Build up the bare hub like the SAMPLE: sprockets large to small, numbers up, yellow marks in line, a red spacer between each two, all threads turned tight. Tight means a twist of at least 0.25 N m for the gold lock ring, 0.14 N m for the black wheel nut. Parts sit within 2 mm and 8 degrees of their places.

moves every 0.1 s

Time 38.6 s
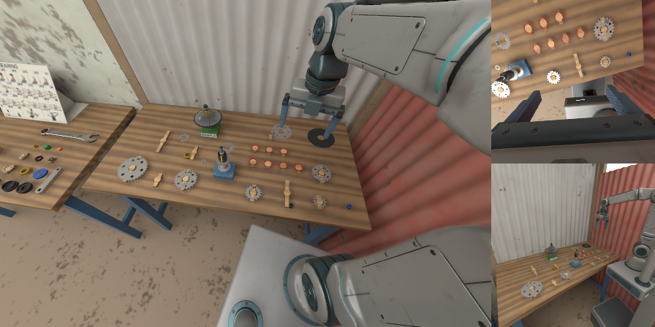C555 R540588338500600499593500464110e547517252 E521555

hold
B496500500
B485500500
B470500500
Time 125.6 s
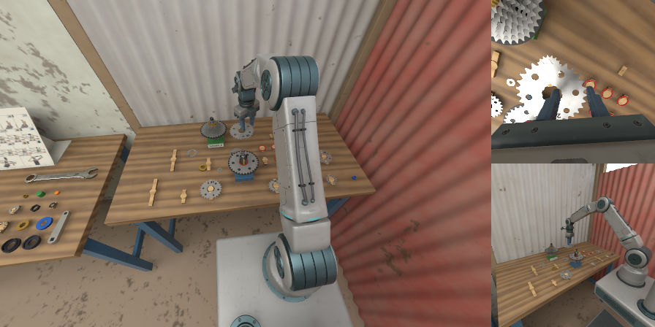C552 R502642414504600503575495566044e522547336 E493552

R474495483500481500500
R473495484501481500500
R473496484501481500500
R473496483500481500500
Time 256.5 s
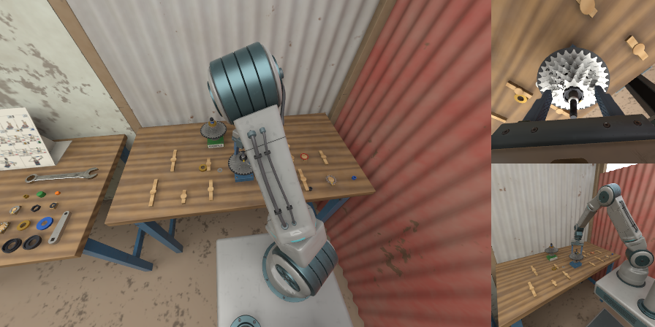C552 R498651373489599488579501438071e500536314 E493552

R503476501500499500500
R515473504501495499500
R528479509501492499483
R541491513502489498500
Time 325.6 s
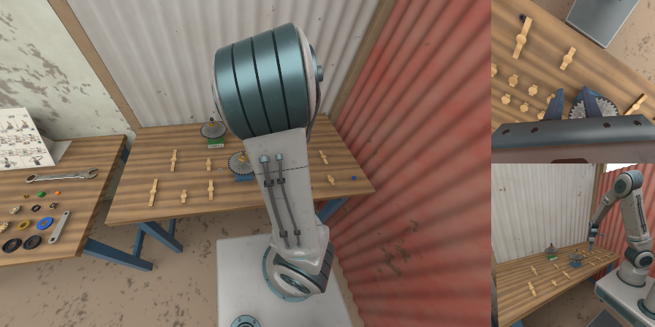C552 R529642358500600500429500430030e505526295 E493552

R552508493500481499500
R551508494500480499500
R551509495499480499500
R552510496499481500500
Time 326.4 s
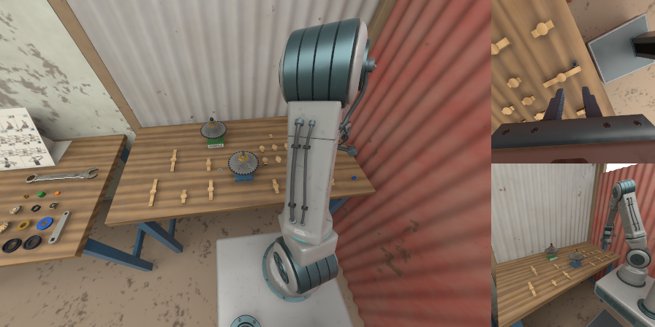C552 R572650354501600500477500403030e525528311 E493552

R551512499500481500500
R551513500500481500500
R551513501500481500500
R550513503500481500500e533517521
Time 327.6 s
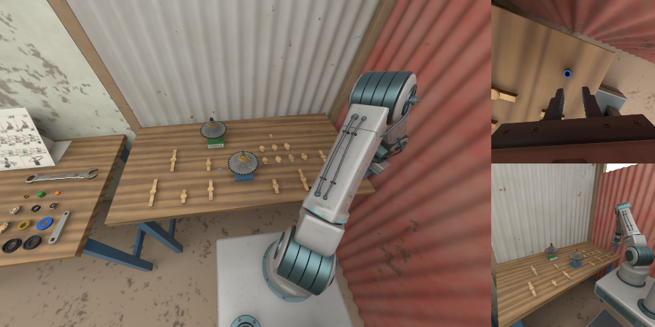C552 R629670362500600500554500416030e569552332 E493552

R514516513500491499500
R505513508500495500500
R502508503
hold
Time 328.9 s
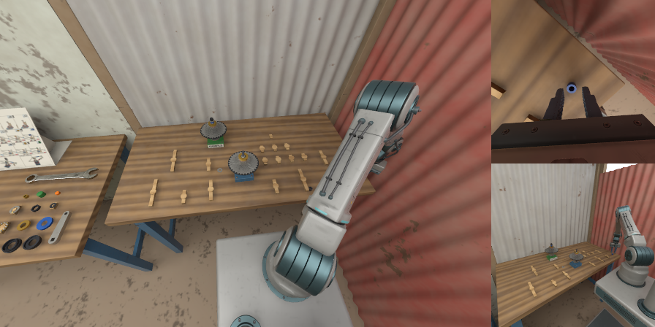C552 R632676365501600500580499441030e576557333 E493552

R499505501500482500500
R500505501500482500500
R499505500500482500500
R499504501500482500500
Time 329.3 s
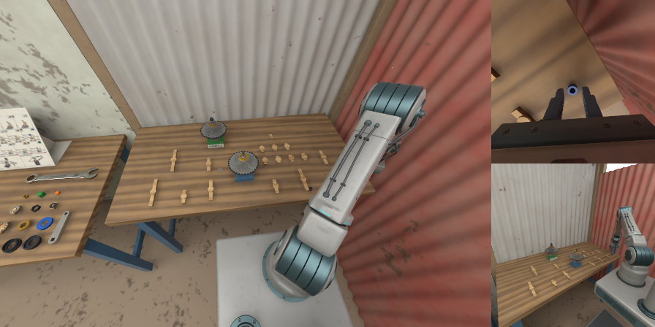C552 R632678366500600500593500464030e578558332 E493552

R499504501500482500500
R500505500500483500500
R500507500500489500500
R500509500
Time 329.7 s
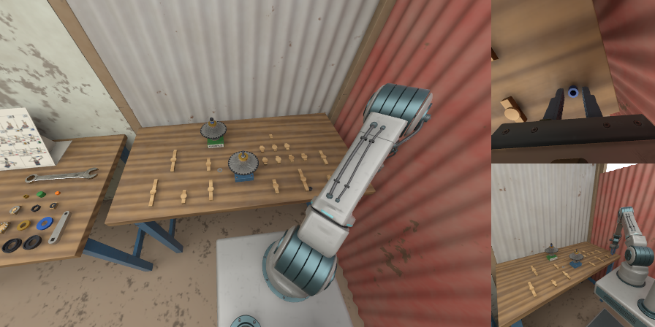C552 R631680366500600500599500486030e581559331 E493552

R500506500
R500502500500500500500
hold
hold
R500500500
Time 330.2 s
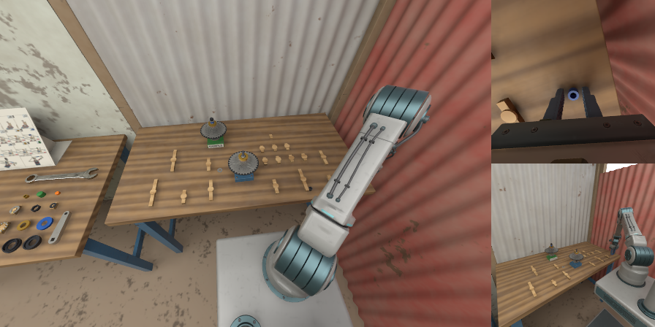C552 R631682366500600500599500486030e581560331 E493552

hold
R500500500500500500470
hold
hold
hold
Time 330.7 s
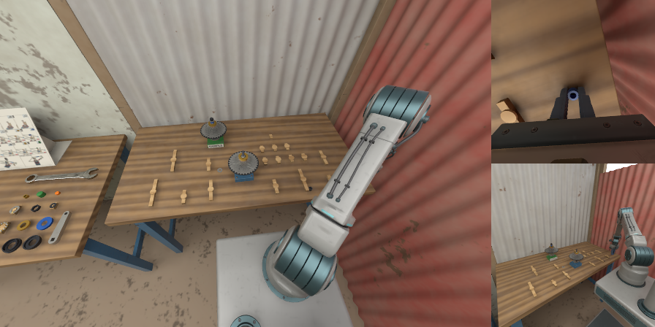C552 R631682366500600500599500486016e582560331 E493552

R498493500
R496482500500498500500e490488497
R486473500500496500500
R471470501500494500500
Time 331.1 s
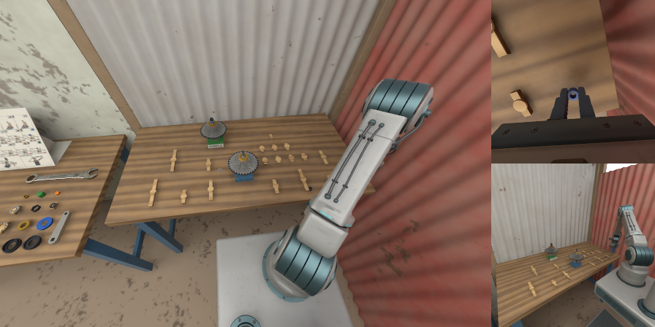C552 R627674366500600500599500490016e578555330 E493552

R459470502500493500500
R454473502500492500500
R452476502500492500500
R451478503499492501500
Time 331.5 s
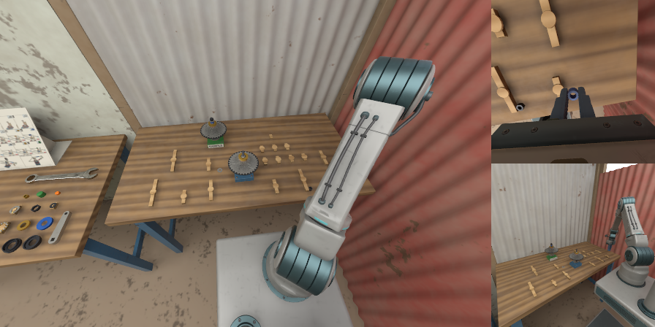C552 R608663367501600501600499501016e565543325 E493552

R450479503499492501500
R450480503500492500500
R450480502500492500500
R449481502500492500500
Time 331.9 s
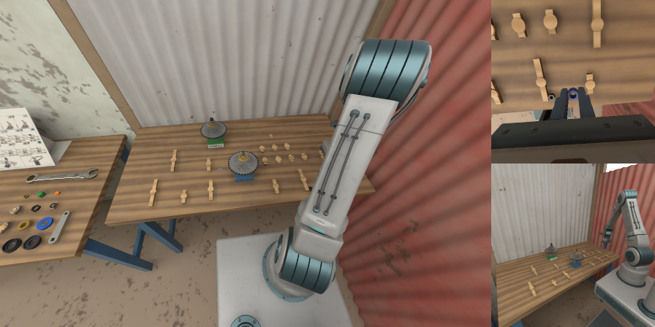C552 R588655368500600500599500513016e553535319 E493552

R449482503500492501500
R449483503500492500500
R449483503500492500500
R448483502499491500500
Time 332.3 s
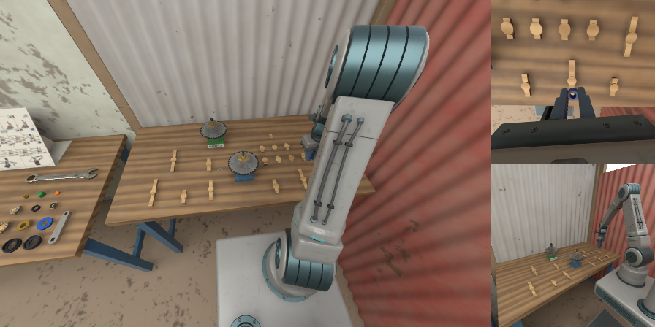C552 R566648369501600501597499524016e542529312 E493552

R448484502499492501500
R448484502500492501500
R448485503500492500500
R448485502500492500500
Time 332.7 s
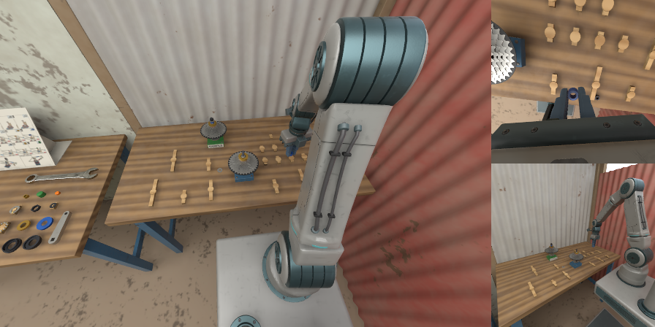C552 R545641370501600500594499535016e535525306 E493552

R447486503500492500500
R448486503500492501500
R447487503500492501500
R447489502500492501500
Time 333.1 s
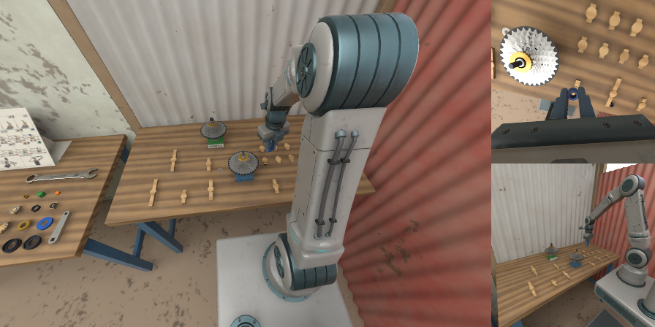C552 R523636372500600500589500546016e529524302 E493552

R448490502500492500500
R451491502500492500500
R456495502500493500500
R463500502500494501500
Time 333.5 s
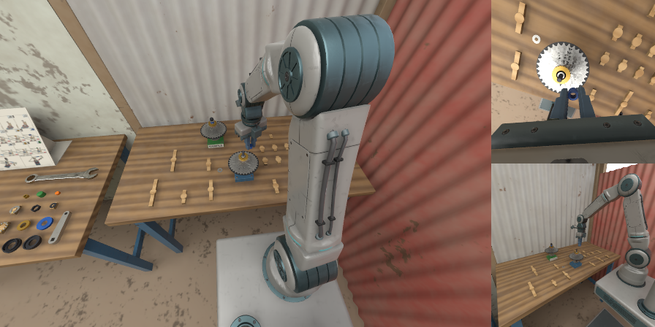C552 R504633373500600500583499555016e524524303 E493552

R475506501500496501500
R488512501
R497512500
hold
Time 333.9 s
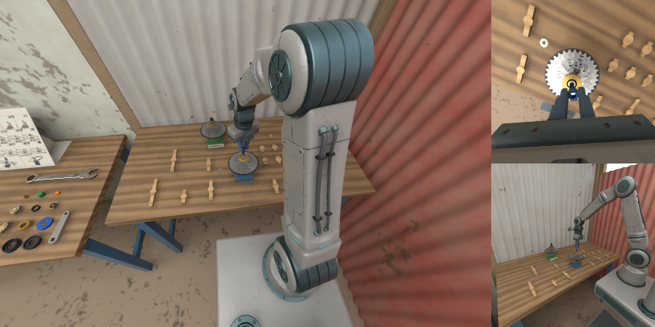C552 R499637373500600500582500557016e521526306 E493552

R501501500
hold
hold
R500501499
R498502498
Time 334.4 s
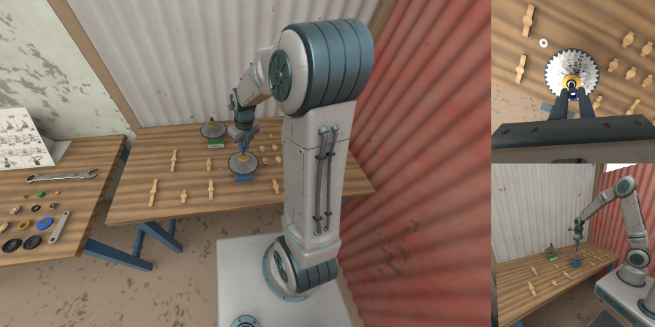C552 R499637373500600500582500557016e521526306 E493552

R498503498499499499500
R499503499
R500503500500500500500
R500503500
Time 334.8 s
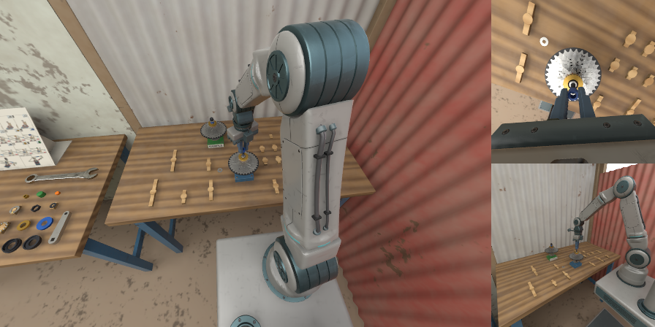C552 R498638372500600500582500558016e521526307 E493552

hold
R500503500
R500504500
R500505500
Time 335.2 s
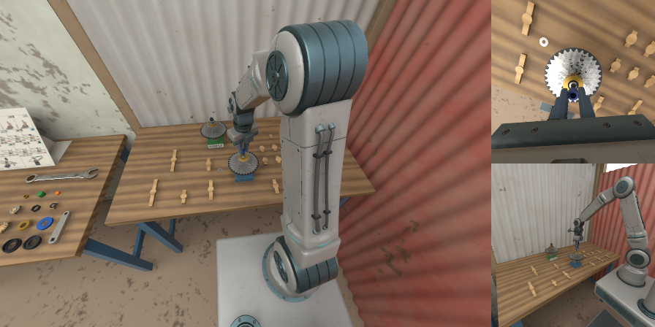C552 R498640372500600500582500558016e520527307 E493552

R500505500
R500506500
R501506500
R501506500
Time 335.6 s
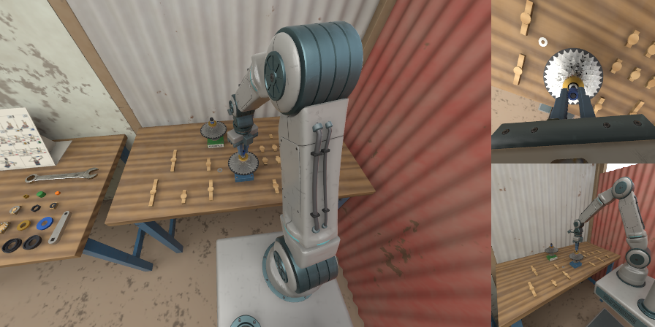C552 R498642372500600500582500558016e520527309 E493552

R500506500
R500506500
R500506499
R501506499
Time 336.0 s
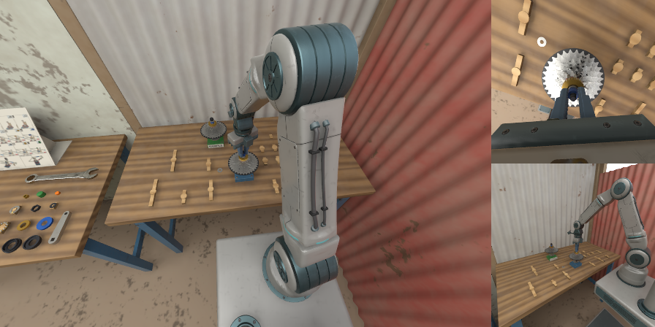C552 R498645372500600500582500558016e520528310 E493552

R500505500
R500504500
R500502500
R500502500
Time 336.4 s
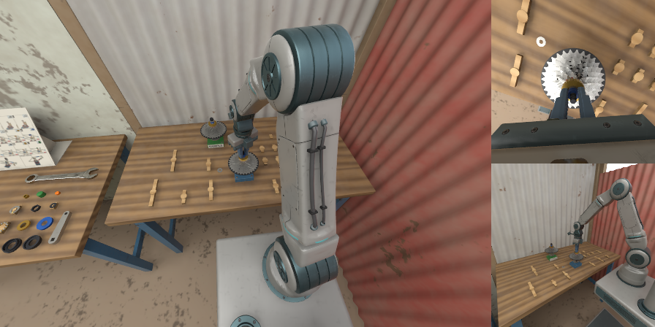C552 R498646372500600500582500558016e519529311 E493552

hold
hold
R500500500
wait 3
R500500500500500500536
hold
hold
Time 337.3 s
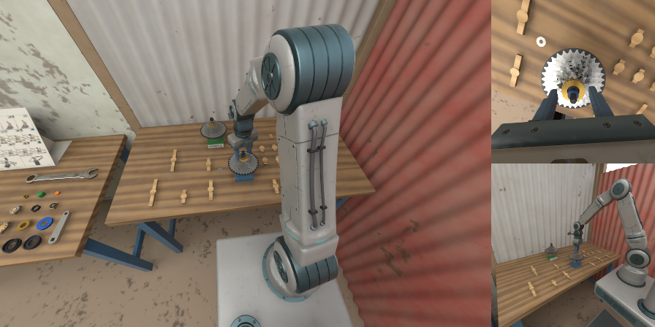C552 R498646372500600500582500558052e519529311 E493552

hold
R500501500
R500505500
R501508500
R501508500
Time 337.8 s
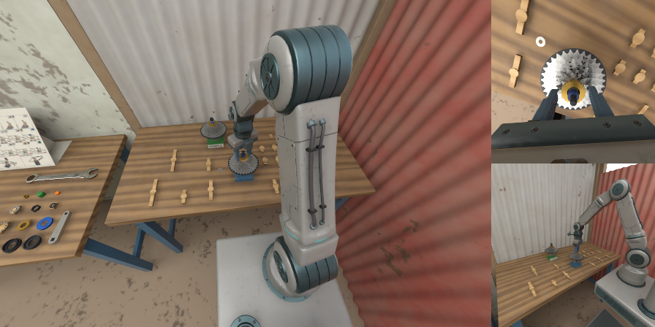C552 R498648372500600500582500558052e519529312 E493552

R500505500
hold
hold
hold
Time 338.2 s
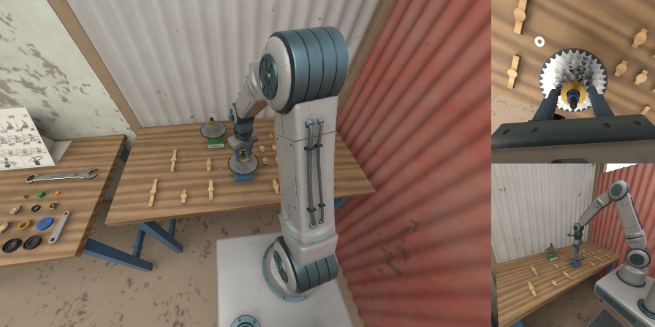C552 R498649372500600500582500558052e519530313 E493552

R501500500500500500477
hold
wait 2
R500500500500502500500
R500500500500507500500
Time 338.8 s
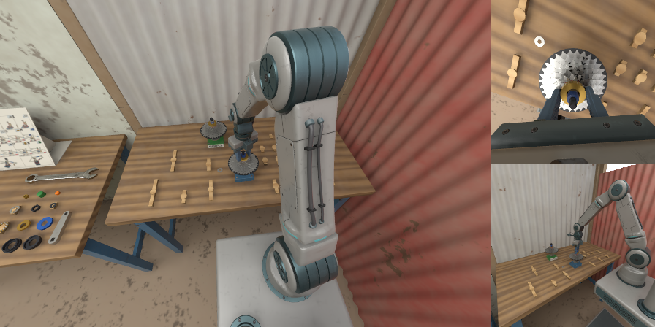C552 R499649372500600500582500558041e519530313 E493552

R500500500500513500500
R500500500500517500500
R500500500500517500500
R500500500500517500500
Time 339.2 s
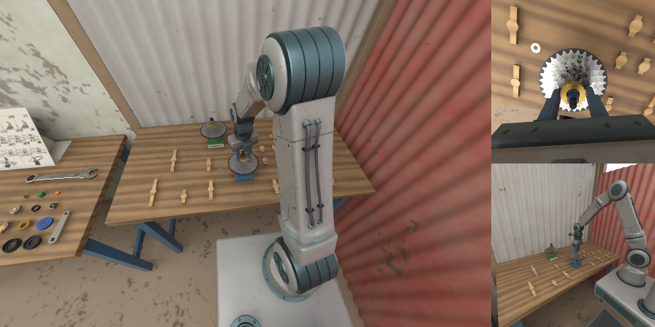C552 R498649372500600500591500541042e517530312 E493552

R500500500500516500500
R500500500500514500500
R500500500500512500500
hold
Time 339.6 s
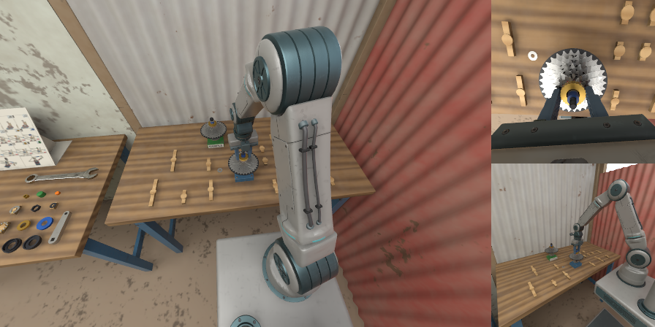C552 R498649372500600500597500523041e516530312 E493552

R500500500500504500500
hold
hold
R500500500500502500513
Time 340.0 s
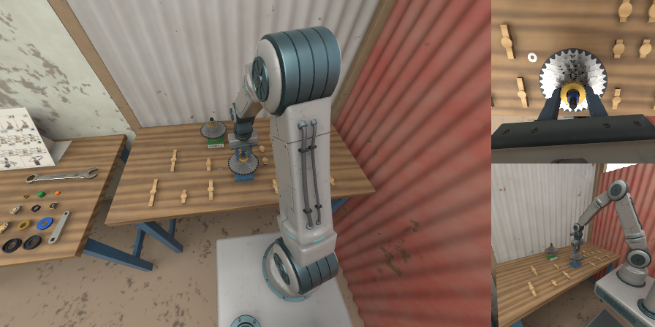C552 R498649372500600500598500521046e516530312 E493552

hold
hold
hold
R500496500
R500485500
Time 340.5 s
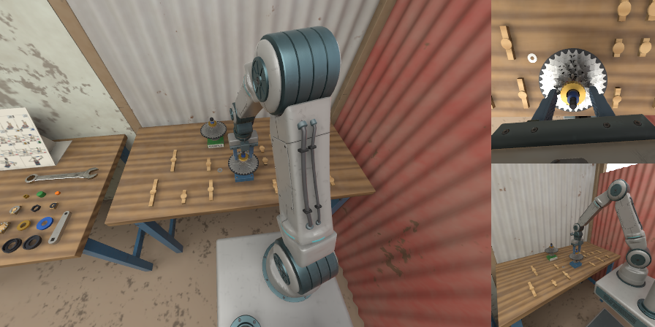C552 R498649372500600500598500519054e516530312 E493552

R497476504500498500484
R488478517500492500500
R477489530500487500500
R468504535500484500500
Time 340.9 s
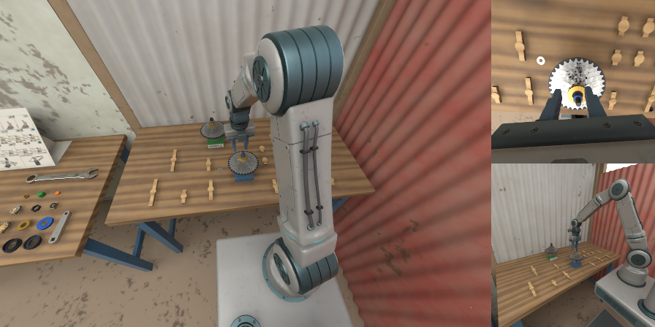C552 R494641379500600500596500529038e516530312 E493552

R462515530500483500500
R460524522500482501500
R461531514500482501500
R465537506500482500500
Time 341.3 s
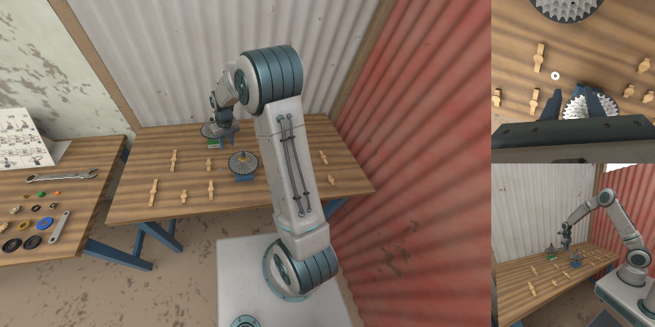C552 R478650389500600499585500552038e508540325 E493552

R469541497501483500500
R477541488501484501500
R488537481501485501500
R498530478500487501500
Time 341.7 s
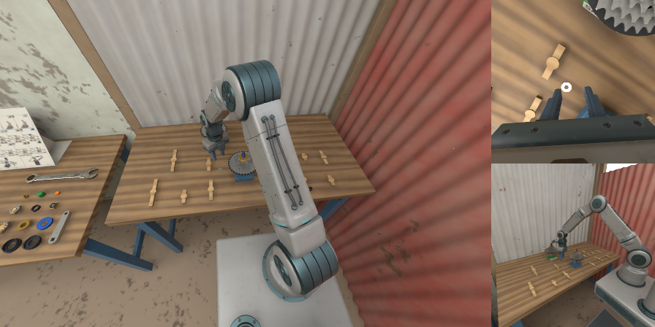C552 R469666385500600500571500571038e502547331 E493552

R502523479500490500500
R503517487500493500500
R502512493
R502507497500499500500
